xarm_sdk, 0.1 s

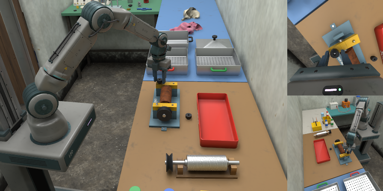R 450 434 955, 1 1 -100, 94 -34 1, 39. Camera 646 -730 1647, -20 81 -55, 98 20 -5
arm.set_servo_cartesian([449.9, 434.0, 955.4, 179.7, -0.6, 70.0])
arm.set_gripper_position(298)

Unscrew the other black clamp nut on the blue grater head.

arm.set_servo_cartesian([449.9, 435.1, 955.8, 179.8, -0.7, 44.0])
